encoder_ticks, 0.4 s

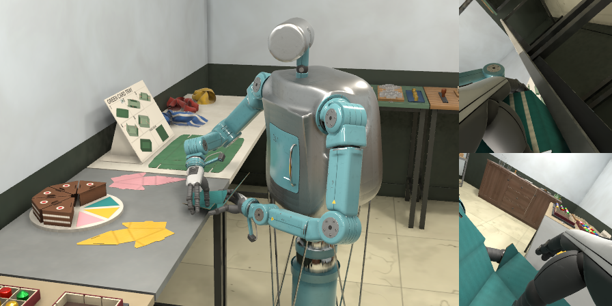R joints 24 45 -39 121 62 -50 -3, 392 -91 825, -6 33 -94, 62 75 22, 96, tips 17 -9 122, 21 106 124, 4 106 125. L joints 20 24 -72 105 3 3 -72, 338 -114 820, 82 -57 -5, 57 82 -3, 96, tips 17 28 114, 21 -121 115, 5 -122 115. Torso joints 271. Base. Camera 990 1576 1598, -37 -88 -31, -92 39 0
2323,2560,1601,3429,2750,1482,2016,96,17,-9,122,21,106,124,4,106,125,2280,2327,1231,3244,2085,2087,1233,96,17,28,114,21,-121,115,5,-122,115,271,0,0,2048

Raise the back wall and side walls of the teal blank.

2312,2562,1600,3420,2758,1503,1995,96,13,-8,122,21,106,124,4,106,125,2282,2328,1230,3250,2086,2083,1235,96,14,27,114,21,-121,115,4,-122,116,271,0,0,2048
